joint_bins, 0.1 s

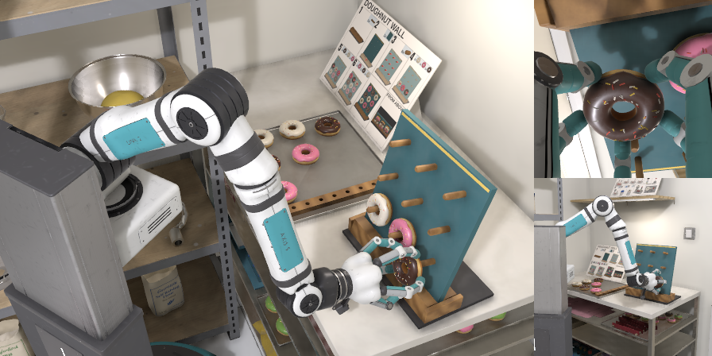R joints 87 48 114 -60 -67 -11, 294 -576 135, 83 -51 -23, 41 28 87, 72, tips 0 -43 146, 42 -14 146, 26 36 147, -26 36 146, -41 -14 146. Torso joints 734. Base. Camera -563 -835 1146, 62 43 -66, 54 -84 -3

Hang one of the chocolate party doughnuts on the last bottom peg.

126 129 125 130 129 129 93 128 128 128 128 128 128 128 128 128 128 128 128 128 128 128 128 128 128 128
